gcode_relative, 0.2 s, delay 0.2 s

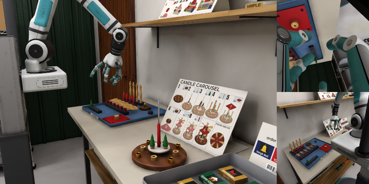R 385 -64 277, -21 32 -92, -52 76 38, 131, tips 0 -43 146, 23 -7 146, 52 72 147, -52 72 147, -23 -8 147. Base. Camera -14 -1367 506, 39 89 -22, 91 -41 -2

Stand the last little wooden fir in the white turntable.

G91 G1 X-0.8 Y51.0 Z-19.3 A-0.4 B0.2 C5.6 S131.8
